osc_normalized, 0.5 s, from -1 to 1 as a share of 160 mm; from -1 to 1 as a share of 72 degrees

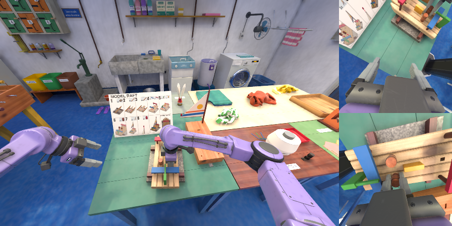R 426 -21 90, 0 0 -100, 100 -3 0, 23. L 422 312 185, 23 -49 -84, -91 -42 0, 84. Base. Head -2 39. Camera 135 -3 654, 77 -3 -63, -4 -100 0

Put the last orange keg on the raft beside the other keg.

[0.004, 0.001, -0.003, 0.000, 0.000, 0.000, 1.00, 0.000, 0.000, 0.000, 0.000, 0.000, 0.000, -0.80, 0.000, 0.000, 0.000, 0.000, 0.000]
